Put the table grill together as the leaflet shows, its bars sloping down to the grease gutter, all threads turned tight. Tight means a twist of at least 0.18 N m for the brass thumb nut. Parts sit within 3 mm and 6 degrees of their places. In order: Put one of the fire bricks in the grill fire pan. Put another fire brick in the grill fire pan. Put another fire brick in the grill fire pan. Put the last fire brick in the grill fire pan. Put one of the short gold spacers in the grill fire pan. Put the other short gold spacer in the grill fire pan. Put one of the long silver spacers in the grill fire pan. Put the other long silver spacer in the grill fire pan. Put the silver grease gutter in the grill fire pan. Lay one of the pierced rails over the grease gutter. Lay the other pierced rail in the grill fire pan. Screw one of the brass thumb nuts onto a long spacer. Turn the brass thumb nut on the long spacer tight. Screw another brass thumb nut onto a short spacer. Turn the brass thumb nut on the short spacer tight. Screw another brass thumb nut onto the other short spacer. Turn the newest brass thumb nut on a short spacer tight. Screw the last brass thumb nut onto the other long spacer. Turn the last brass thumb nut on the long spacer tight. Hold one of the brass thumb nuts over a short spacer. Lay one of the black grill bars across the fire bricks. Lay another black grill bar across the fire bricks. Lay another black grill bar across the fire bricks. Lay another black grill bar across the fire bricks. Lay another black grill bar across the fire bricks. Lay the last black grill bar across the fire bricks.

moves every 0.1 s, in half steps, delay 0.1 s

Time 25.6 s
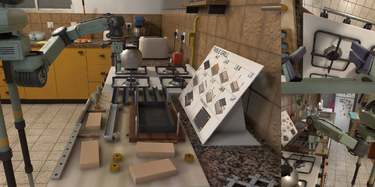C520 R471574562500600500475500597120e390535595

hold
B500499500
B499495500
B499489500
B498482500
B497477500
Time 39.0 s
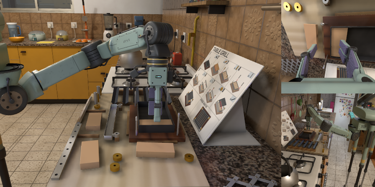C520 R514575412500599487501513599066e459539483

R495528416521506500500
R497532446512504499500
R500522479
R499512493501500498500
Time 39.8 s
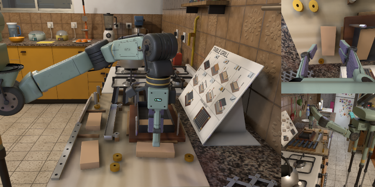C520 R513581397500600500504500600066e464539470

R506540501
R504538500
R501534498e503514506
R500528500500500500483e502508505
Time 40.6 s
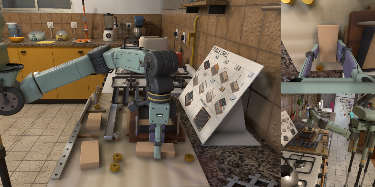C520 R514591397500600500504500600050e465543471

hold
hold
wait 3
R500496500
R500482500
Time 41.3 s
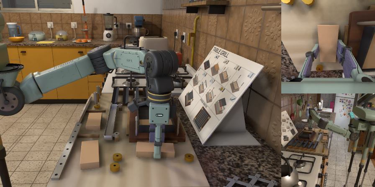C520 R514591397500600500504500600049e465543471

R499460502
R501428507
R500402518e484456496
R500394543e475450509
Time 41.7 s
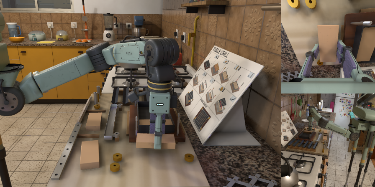C520 R514579398500600500504500600049e464538471

R501400571500498500500e466454530
R503428601499496502500e463472553
R502456621499496502500e461486570
R503486632500494500500e459502582
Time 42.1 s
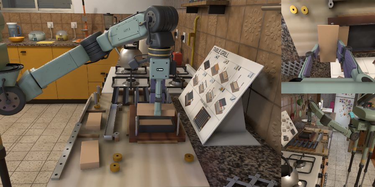C520 R514563417500600499502501600049e456531480

R502506630e459512582
R503520628502496501500e457518577
R501528627502496501500e457522572
R501540618502496501500e460528567
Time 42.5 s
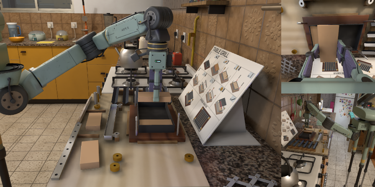C520 R515566443500600500499500600049e448535497

R501550602500496500500e465530558
R502552569e476528542
R501544537e487524525
R499524511e497512510
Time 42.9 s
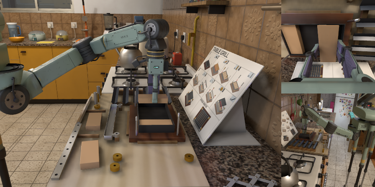C520 R515576459500600499498501600049e442541506

R499510502
hold
hold
hold
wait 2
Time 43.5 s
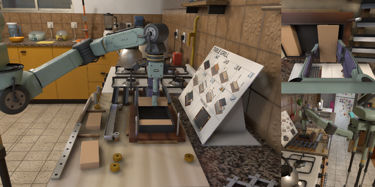C520 R515578459500600500498500600049e442541507

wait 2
R500502500501498503500
R500508500
R502510501501500503500
R502510501
R500508500
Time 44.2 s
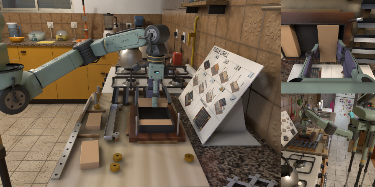C520 R515580459499600500497500600049e443542506

R500510500
R500508500
R500506500
hold
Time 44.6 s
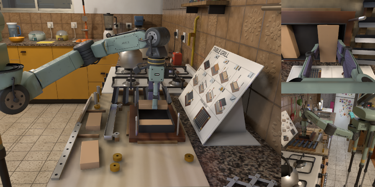C520 R515582459499600500497500600049e443543507

hold
hold
R500508500
R500518500
R500522500
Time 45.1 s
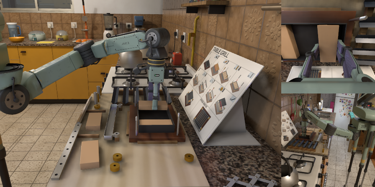C520 R515583459499600500497500600049e443544507

R500518500500500500510
R498510499500500500506
hold
hold
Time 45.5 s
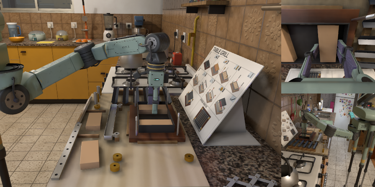C520 R515586459499600500497500600056e443546508

hold
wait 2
R498496499507500499500
R496490498516500499500e505472482
R496486495522500500500e509464475
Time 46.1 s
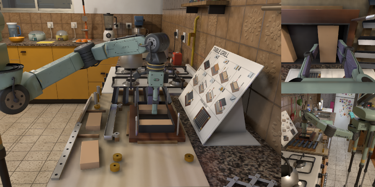C520 R515586459499600503497497600055e443543506

R496486495523500499500
R496488500522500500500
R495490504519500499500
R496494512512500499500
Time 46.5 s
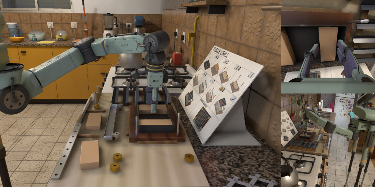C520 R514583458499598519497481598055e445538502

R497498519
R499500527
R501498523
R500492513
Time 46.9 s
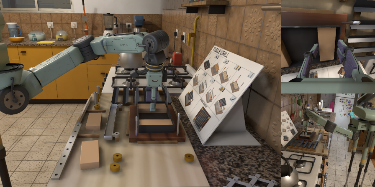C520 R514583462499597523497477597055e444538503

R498482499500500500511
R496470491500502500500
R491464484500508500500e496478491
R477466463497522501500e491480495
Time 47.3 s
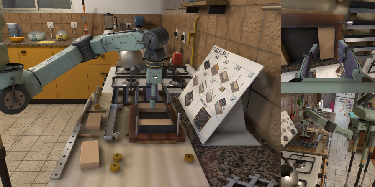C520 R513578462500597522498478597064e443535502

R462474439495534502500e491488500
R451486422493544501500e496498503
R446494417492546503500e502504501
R444500414491548504500e508508497
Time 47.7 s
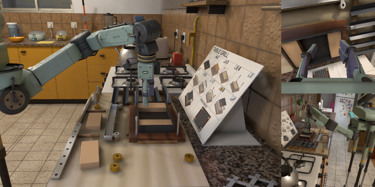C520 R505574450505598518522481596066e442534503

R443504411491550504500e513510493
R445506412491550504500e517512489
R443506411493550505500
R443506411493548505500
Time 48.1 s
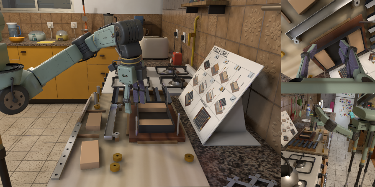C520 R493574432507599511554487583066e445536500

R443506411492548507500
R444506414494548508500e534510466
R444506414494548508500e536506458
R443506411495550506500e539508453
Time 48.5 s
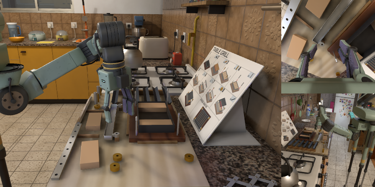C520 R482576414506600505580492560067e452538493

R445510415496548507500e539510448
R446514417496546507500
R452520427496540507500
R464524447497530505500
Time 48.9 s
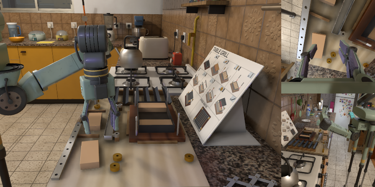C520 R470578397502600501595497531066e460540482

R478526468498518504500
R490516488499508502500
R497506496
R500500500
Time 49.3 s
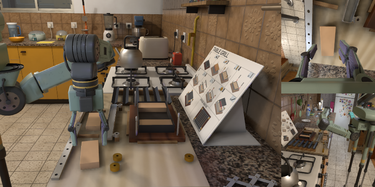C520 R466582391500600500598500519067e462542479

hold
R500502500
R500514500
R498526499500502500500
R500534500
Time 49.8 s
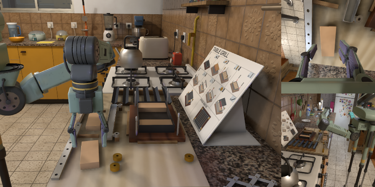C520 R466585391500600500598500519066e463544479

R500532500
R500530500e502510505
R500526500500500500474e500506504
R500516500
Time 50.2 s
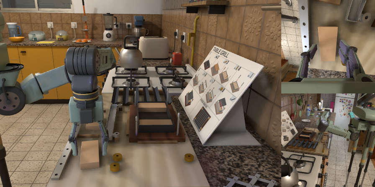C520 R466591391500600500598500518066e463546480

hold
hold
hold
hold
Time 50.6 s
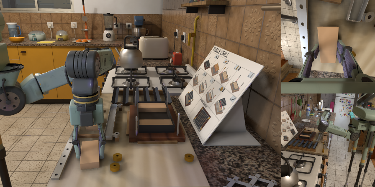C520 R466592391500600500598500518050e463547480

hold
hold
hold
hold
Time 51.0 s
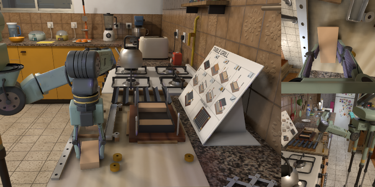C520 R466592391500600500598500518049e463547480

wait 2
R500496500
R500480500
R501458503500498500500
R508430511500492500500
R520412522500484500500e479456509
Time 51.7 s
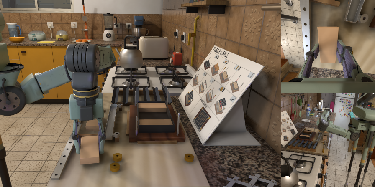C520 R467584392500600500598500520049e462544480

R535414541500470500500
R549430557500458500500
R562450571500448500500
R565470575500446500500e466482543
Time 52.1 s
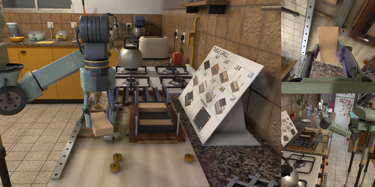C520 R476569402500600499589500546049e456537486

R565482577502444501500e467486541
R567486578502442501500e470488536
R568490577501444498500e473492531
R568492577501444498500e474492527
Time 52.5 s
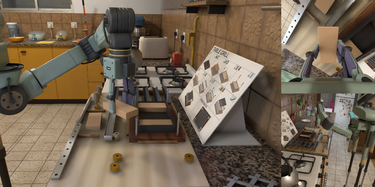C520 R490566418499600500564501577049e450535494

R567492578501442498500e477490522
R567494578500442500500e480490517
R566500576501444498500
R565512577503444499500
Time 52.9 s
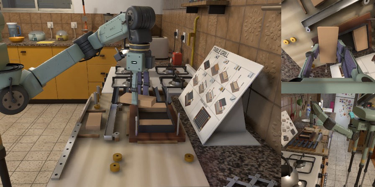C520 R504565434500600499527501596049e446533498

R558532567503450499500
R549550557500458500500
R530556534500474500500e496518516
R514548516501488498500
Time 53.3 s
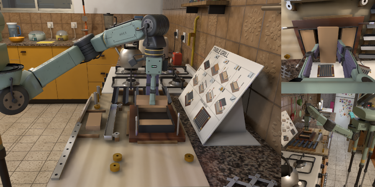C520 R514574446499600500498500600049e446537500

R504526502
R500510500
hold
hold
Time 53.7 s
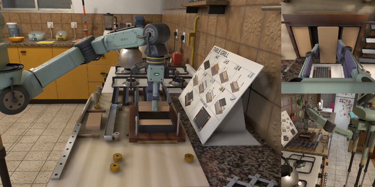C520 R514578446500600500497500600049e446538501

hold
R500502500
R502506501
R502510501
R502510501
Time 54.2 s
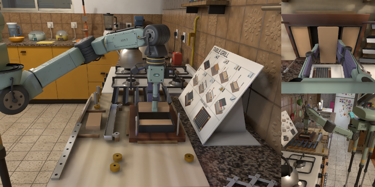C520 R515579446500600500497500600049e446539501

R500508500
R500508500
R501508498
R500508500
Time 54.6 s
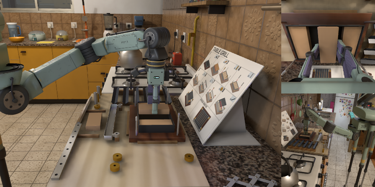C520 R515581446500600500497500600049e446540502

R500506500
hold
hold
hold
R500506500
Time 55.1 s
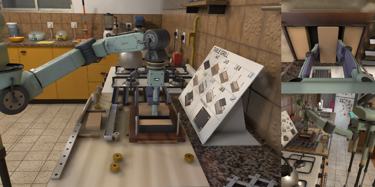C520 R515582446500600500497500600049e446540502

R500516500
R500520500
R498518499500500500510
R498510499500500500506
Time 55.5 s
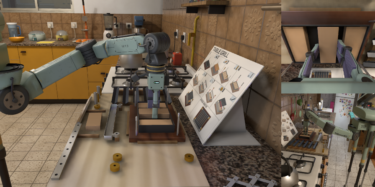C520 R515586446500600500497500600050e446542503

hold
hold
hold
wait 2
R499496497509500500500
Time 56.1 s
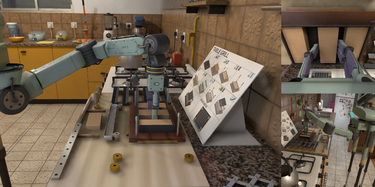C520 R515586446500600500497500600055e446543503

R499490497518500500500
R498486495522500500500
R499486497522500500500e511466465
R498490499521500502500
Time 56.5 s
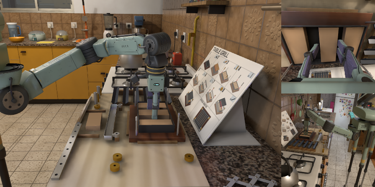C520 R514584446500599514497486599055e449537498

R498490504518500500500
R500494513512500499500
R500496522
R500500525
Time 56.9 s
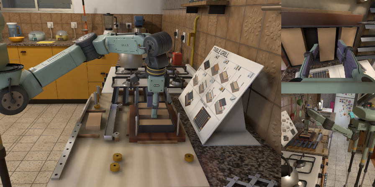C520 R514583448500597523497477597056e449535495

R500498522
R498492512
R497482501
R493470496500504500500
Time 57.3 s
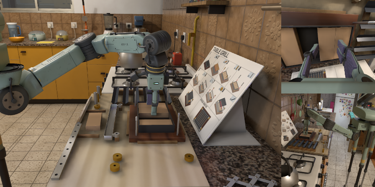C520 R514581451500597522497478597055e448534497

R486462497497512501500
R464466495495530502500e471484521
R440474489493550501500
R423484487492562503500
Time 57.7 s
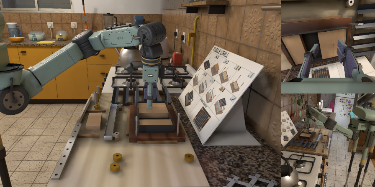C520 R507574449503598519516481597055e442532500

R416492487491568504500
R416500487490568506500e460526551
R416504487490568506500
R414504487491568509500
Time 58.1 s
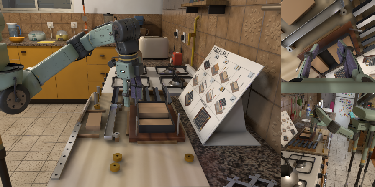C520 R490574447509599510560487579055e434537511

R414506487493568510500e465524536
R414506487494568511500e462510530
R414508487494568511500e468514526
R421514488493564512500e471512521
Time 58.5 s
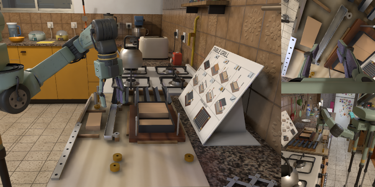C520 R472575444506600503591493542055e427541518

R429520490496558512500e475510516
R444522491498544508500e485512512
R465524493499528506500e489506508
R486518497500514504500e493500505
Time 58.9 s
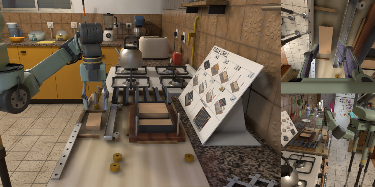C520 R461579442501600500599499511055e423543521

R496508500e496498503
R500500500499500502500e499500502
hold
R500504500
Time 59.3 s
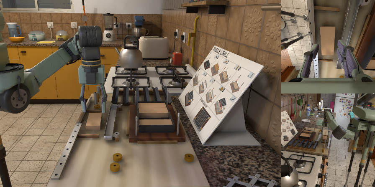C520 R460580442500600500600500509055e422542521

R497522501
R496540500
R497548501
R500540500500500500485
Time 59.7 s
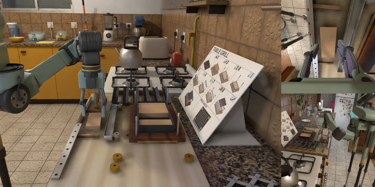C520 R460587442500600500600500509055e423546522

R500524500
hold
hold
hold
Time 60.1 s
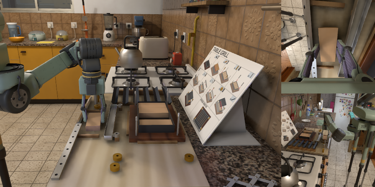C520 R460590442500600500600500509050e423548523

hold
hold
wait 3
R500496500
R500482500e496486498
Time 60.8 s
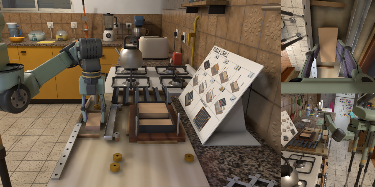C520 R460590442500600500600500509049e423548522

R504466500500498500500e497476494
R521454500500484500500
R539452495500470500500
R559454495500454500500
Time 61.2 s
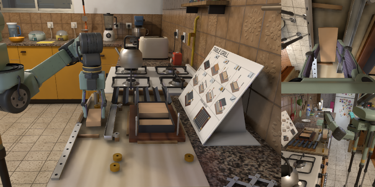C520 R463583442500600500599500516050e423541520

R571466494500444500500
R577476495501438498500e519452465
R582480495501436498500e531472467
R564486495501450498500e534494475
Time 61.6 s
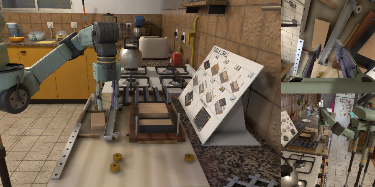C520 R477576441499600500585501553040e428533513

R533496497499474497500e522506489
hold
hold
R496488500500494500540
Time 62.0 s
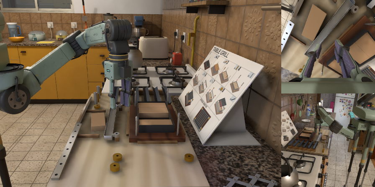C520 R483575441500600500574500567040e431534512

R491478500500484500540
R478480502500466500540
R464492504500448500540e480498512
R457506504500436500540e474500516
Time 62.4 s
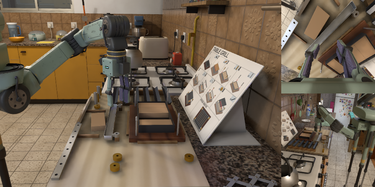C520 R480572441500600500562500578061e427531513

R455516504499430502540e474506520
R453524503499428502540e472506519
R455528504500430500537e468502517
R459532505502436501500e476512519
